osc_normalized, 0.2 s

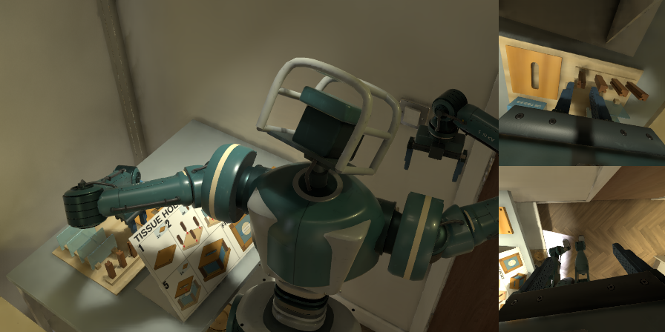R 361 -208 1132, 0 0 -100, 0 -100 0, 110. L 89 549 875, 0 0 -100, -98 20 0, 30. Base. Camera -733 -196 2117, 66 30 -69, 39 -92 -3

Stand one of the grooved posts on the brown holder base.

[0.000, 0.000, 0.000, 0.000, 0.000, 0.000, -1.00, 0.002, -0.002, -0.018, 0.000, 0.000, 0.000, 0.45, 0.000, 0.000, 0.000]
